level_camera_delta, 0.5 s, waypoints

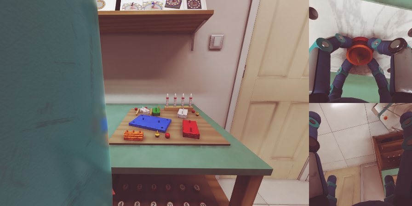R 367 -213 -329, 0 100 0, -51 0 86, 126, tips 0 -73 123, 72 0 123, 0 72 123, -72 0 123. L -478 198 564, 0 100 0, -61 0 -79, 35, tips 0 23 123, 25 0 123, 0 -25 123, -24 0 123. Base. Head 60 16. Camera 1035, 0 27 96, 100 0 0

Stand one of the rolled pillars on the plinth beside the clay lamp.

R501500500 L506478501500500499513t500508500i506500500m500495500r493500500 B500500500 E500500
